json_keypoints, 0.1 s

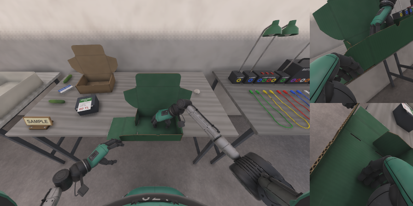R 464 -39 797, 1 0 -100, 9 100 1, 53, tips 15 13 124, 21 81 125, 4 81 125, -12 81 121, -27 83 110. L 309 192 788, 30 -53 -79, -78 34 -52, 73, tips 15 -3 125, 21 -90 126, 4 -91 126, -12 -91 121, -28 -93 108. Base. Head 0 43. Camera 103 0 1377, 69 0 -72, 0 -100 0
{"right": {"points": [463.0, -39.3, 917.1, 460.7, -75.3, 796.9, 467.1, -2.2, 797.3], "thumb": [15.1, 12.5, 124.1], "index": [20.8, 81.0, 125.2], "middle": [4.1, 81.0, 125.1], "ring": [-12.0, 80.8, 121.3], "little": [-27.3, 83.1, 109.7]}, "left": {"points": [273.3, 255.8, 882.8, 273.0, 208.1, 763.3, 345.9, 176.4, 812.1], "thumb": [15.1, -2.6, 124.6], "index": [21.3, -90.4, 125.8], "middle": [4.3, -91.3, 125.7], "ring": [-12.2, -91.3, 121.4], "little": [-27.8, -92.9, 107.9]}, "base": [0.0, 0.0, 0.000], "head": [0.000, 0.750]}

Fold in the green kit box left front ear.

{"right": {"points": [462.8, -40.0, 904.8, 460.7, -68.6, 784.7, 465.6, -10.6, 785.0], "thumb": [12.6, 20.5, 123.5], "index": [21.0, 81.9, 125.3], "middle": [4.1, 80.0, 126.1], "ring": [-12.0, 81.0, 121.3], "little": [-27.3, 83.3, 109.6]}, "left": {"points": [307.4, 248.9, 887.9, 298.9, 207.1, 763.4, 384.2, 168.6, 817.4], "thumb": [15.1, 4.7, 124.6], "index": [21.3, -97.6, 125.8], "middle": [4.3, -97.7, 125.7], "ring": [-12.2, -98.6, 121.3], "little": [-27.8, -98.3, 105.4]}}
